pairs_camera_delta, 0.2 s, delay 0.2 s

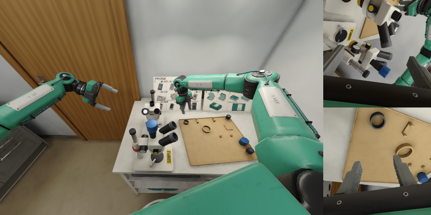R 178 20 763, 28 86 42, 81 -45 38, 55. L -270 -38 577, 86 39 32, 50 -78 -38, 110. Base. Camera 690, 0 -73 -68

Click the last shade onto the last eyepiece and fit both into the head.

R: position x=+12 y=+45 z=+69 rotation rx=-7.8 ry=+2.2 rz=+0.6 | L: position x=+0 y=+0 z=+0 rotation rx=+0.1 ry=+0.1 rz=-0.1
